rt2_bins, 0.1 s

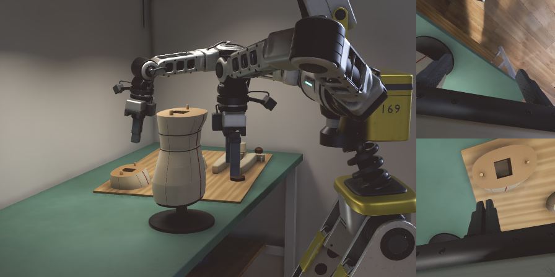R 567 -264 164, 15 -5 -99, -32 -95 0, 3. L 320 200 199, 0 0 -100, 0 100 0, 110. Base. Camera 428 1486 524, -4 -98 -20, -100 4 0

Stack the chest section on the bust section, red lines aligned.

0 134 115 116 127 126 130 241 128 128 128 128 128 128 0 128 128 128
